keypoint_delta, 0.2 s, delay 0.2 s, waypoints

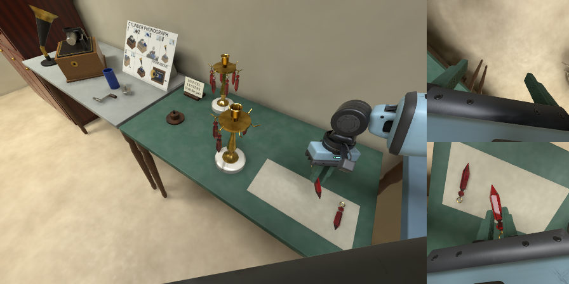R 316 479 282, -2 98 -19, -100 -1 5, 16. L -460 256 157, 0 100 0, -99 0 -15, 110. Base. Camera 585, 0 75 67, 100 0 0

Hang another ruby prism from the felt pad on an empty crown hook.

R469460512489504571502504547 L500500500 B500500500
